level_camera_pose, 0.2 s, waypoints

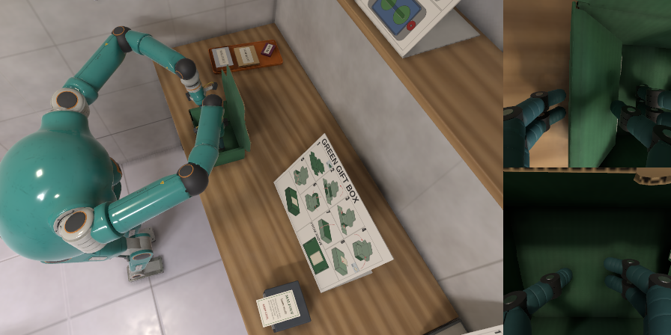R -102 1111 708, 1 100 0, -38 0 93, 36, tips 0 -26 144, 12 27 145, -12 28 145. L -149 1082 825, 24 97 -9, 30 -16 -94, 52, tips 0 36 146, 12 -33 146, -12 -33 147. Base. Camera 1979, 3 88 47, 100 -3 0
R475778427501600500462500593036t500500500i500500500m500500500 L463770456524597491530484406052t500500500i500500500m500500500 B500500500

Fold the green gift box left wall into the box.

R475781426501600498462502593044t500495501i500504502m500502502 L462773458521598498531492405044t500495500i500503499m500502500
